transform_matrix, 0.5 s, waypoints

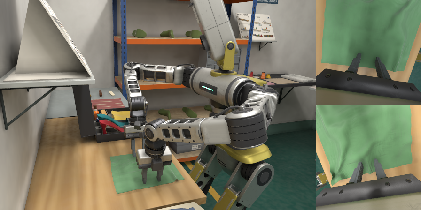R 369 -84 15, 3 22 -98, 99 -13 0, 32. L 393 106 15, -3 -22 -98, -99 13 0, 42. Base. Camera 710 824 531, -40 -87 -30, -91 41 2
right matrix: 0.125 0.992 0.033 0.369 0.967 -0.129 0.218 -0.084 0.221 0.004 -0.975 0.015; gripper: 0.032
left matrix: -0.131 -0.991 -0.028 0.393 -0.966 0.134 -0.220 0.106 0.222 -0.001 -0.975 0.015; gripper: 0.042
base: 0.000 0.000 0.000

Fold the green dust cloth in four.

right matrix: 0.126 0.992 0.027 0.369 0.969 -0.129 0.213 -0.089 0.214 -0.001 -0.977 0.013; gripper: 0.006
left matrix: -0.130 -0.991 -0.029 0.394 -0.968 0.133 -0.213 0.110 0.215 0.000 -0.977 0.012; gripper: 0.022
